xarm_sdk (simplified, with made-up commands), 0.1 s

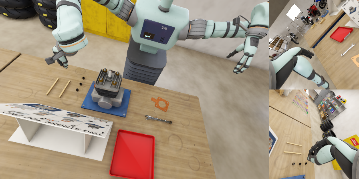R 523 -378 264, 0 0 -100, -57 -82 0, 5, tips 13 30 104, 21 49 105, 5 47 105. L 391 329 397, 0 0 -100, -100 0 0, 81, tips 13 10 103, 18 -89 104, 3 -90 105. Base. Camera 868 -106 665, -60 8 -79, -14 97 20
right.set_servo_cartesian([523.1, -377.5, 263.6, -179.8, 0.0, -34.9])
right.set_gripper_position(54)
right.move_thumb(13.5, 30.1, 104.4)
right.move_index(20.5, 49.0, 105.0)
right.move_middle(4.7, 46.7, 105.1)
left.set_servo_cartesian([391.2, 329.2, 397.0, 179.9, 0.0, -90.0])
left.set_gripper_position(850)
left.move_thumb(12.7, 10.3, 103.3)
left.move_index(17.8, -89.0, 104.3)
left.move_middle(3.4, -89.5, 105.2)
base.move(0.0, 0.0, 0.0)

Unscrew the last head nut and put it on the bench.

right.set_servo_cartesian([523.3, -386.1, 242.2, -180.3, -0.3, -59.9])
right.set_gripper_position(0)
right.move_thumb(13.5, 39.7, 101.3)
right.move_index(19.2, 43.4, 103.2)
right.move_middle(4.6, 41.3, 102.3)
left.set_servo_cartesian([391.4, 329.2, 396.8, 179.9, 0.0, -90.0])
base.move(0.0, 0.1, 0.0)
